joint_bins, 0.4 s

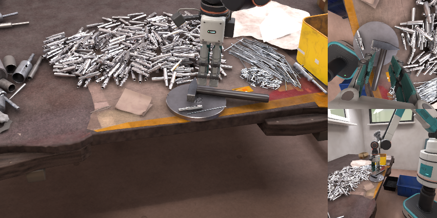R joints 27 51 155 0 90 -50, 558 -267 77, 0 0 -100, 39 -92 0, 44. Torso joints 108. Camera 152 578 639, 43 -68 -59, -84 -54 1

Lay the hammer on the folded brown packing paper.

128 131 130 128 128 128 92 128
